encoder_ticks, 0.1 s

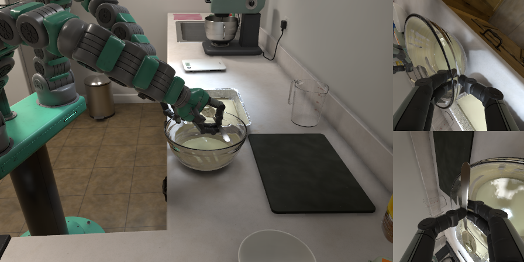R joints 3 14 5 16 43 16 116, 867 -153 153, 60 49 -63, -58 -28 -77, 0, tips 0 6 136, 12 17 146, -12 18 147. L joints -20 8 -2 25 23 5 -32, 714 -68 97, 60 -29 -74, -59 47 -66, 0, tips 0 8 144, 12 -10 147, -12 -9 147. Camera 996 -954 597, -21 84 -51, 97 25 2
2080,2205,2101,2229,2536,2225,3363,0,0,6,136,12,17,146,-12,18,147,1819,2141,2023,2333,2306,2102,1686,0,0,8,144,12,-10,147,-12,-9,147

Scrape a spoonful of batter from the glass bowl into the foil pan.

2080,2205,2101,2229,2536,2225,3363,0,0,12,132,12,8,143,-12,3,141,1817,2141,2027,2334,2303,2100,1680,0,0,-8,137,12,19,127,-12,10,137
